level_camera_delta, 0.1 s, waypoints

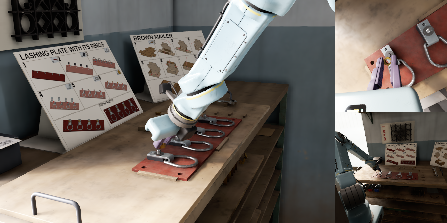R -12 300 835, -42 78 47, 74 -1 68, 16. Base. Camera 1187, 0 26 96, 100 2 0

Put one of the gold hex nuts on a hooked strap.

R496502505500501500484 B500500500
